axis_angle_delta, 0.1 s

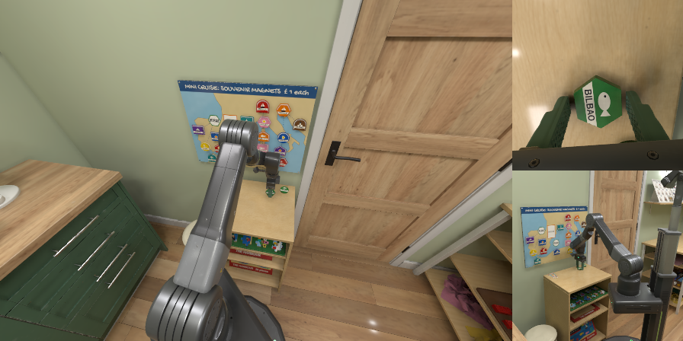R 365 -559 16, 0 0 -100, 67 -75 0, 57. Base. Head -40 40. Camera -104 -58 742, 59 -49 -64, -64 -77 0

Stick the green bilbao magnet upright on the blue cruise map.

position: 0.0 0.0 0.0; rotation: -0.62 -0.79 0.00 0.4; gripper: 1.7
base: 0.0 0.0 0.0
